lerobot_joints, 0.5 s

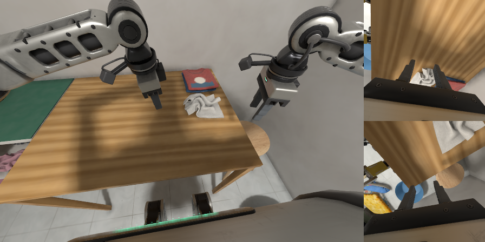R joints 80 71 -70 126 -87 100 -16, 343 -279 164, 0 0 -100, 94 -33 0, 47. L joints 89 24 -79 105 84 -94 -1, 425 30 176, 15 -8 -99, 98 17 13, 47. Torso joints 340. Base. Head -8 52. Camera 114 -10 446, 61 -9 -79, -14 -99 0
{"right_j1.pos": 79.6, "right_j2.pos": 71.2, "right_j3.pos": -69.7, "right_j4.pos": 126.2, "right_j5.pos": -86.9, "right_j6.pos": 100.5, "right_j7.pos": -15.8, "right_grip.pos": 42, "left_j1.pos": 88.9, "left_j2.pos": 23.7, "left_j3.pos": -79.5, "left_j4.pos": 104.5, "left_j5.pos": 84.0, "left_j6.pos": -93.9, "left_j7.pos": -0.8, "left_grip.pos": 43, "t1.pos": 339.6, "forward.pos": 0.0, "left.pos": 0.0, "turn_left.pos": 0.0, "pan.pos": -8.0, "tilt.pos": 52.0}

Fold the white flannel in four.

{"right_j1.pos": 76.7, "right_j2.pos": 62.4, "right_j3.pos": -72.2, "right_j4.pos": 115.0, "right_j5.pos": -93.7, "right_j6.pos": 97.3, "right_j7.pos": -26.9, "right_grip.pos": 42, "left_j1.pos": 85.5, "left_j2.pos": 10.4, "left_j3.pos": -83.3, "left_j4.pos": 90.1, "left_j5.pos": 78.0, "left_j6.pos": -86.0, "left_j7.pos": 5.0, "left_grip.pos": 43, "t1.pos": 339.2, "forward.pos": -0.1, "left.pos": 0.0, "turn_left.pos": 0.0, "pan.pos": -8.0, "tilt.pos": 52.0}
